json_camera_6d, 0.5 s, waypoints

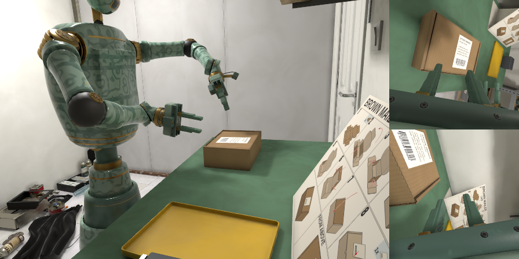R 12 -17 911, 92 19 -33, 10 -95 -28, 33. L 126 -104 1111, 21 84 -49, -32 -42 -85, 44. Base. Camera 349, -6 -97 -23
{"right": {"position": [0.012, -0.017, 0.911], "rotation": [0.369, -0.227, 0.901, 0.097, -0.955, -0.280], "gripper": 0.033}, "left": {"position": [0.126, -0.104, 1.111], "rotation": [0.922, -0.341, -0.183, -0.323, -0.416, -0.850], "gripper": 0.044}, "base": [0.000, 0.000, 0.000]}

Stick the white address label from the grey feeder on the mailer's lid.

{"done": true}
